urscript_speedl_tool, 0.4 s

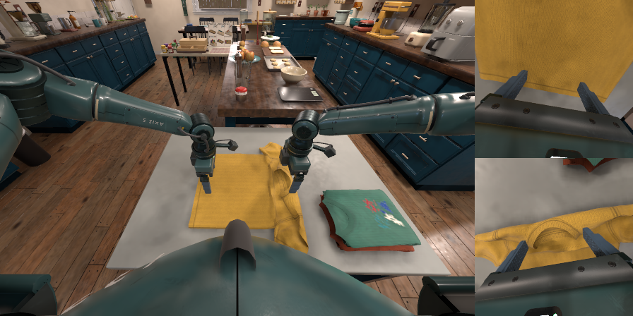R 179 439 338, 2 100 1, 1 1 -100, 108. L -96 449 339, -1 100 0, -1 0 -100, 100. Base. Head 0 46. Camera 1299, 0 72 69, 100 0 0

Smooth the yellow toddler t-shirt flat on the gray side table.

speedl(in_tool([-0.004, -0.006, 0.053, 0.00, 0.00, 0.00]), a=5) # right
rq_move(4) # right
speedl(in_tool([0.000, -0.002, 0.048, 0.00, 0.00, 0.00]), a=5) # left
rq_move(24) # left
set_base([0.000, 0.000, 0.000])
set_head([0.00, 0.00])
